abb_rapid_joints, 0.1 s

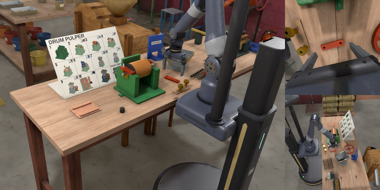R joints 9 27 115 0 39 -109, 377 -52 62, 0 0 -100, 99 16 0, 110. Torso joints 531. Base. Camera -574 1117 775, 61 -60 -51, -68 -74 6
MoveAbsJ [9.3,26.5,114.9,-0.1,38.6,-108.6], vmax, fine, tool0;
g_MoveTo 109.6;
Set_torso [531.0];
Set_base [0.0,0.0,0.0];

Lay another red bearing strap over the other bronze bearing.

MoveAbsJ [9.5,29.3,115.3,-0.1,35.6,-108.8], vmax, fine, tool0;
Set_base [0.0,0.1,0.0];
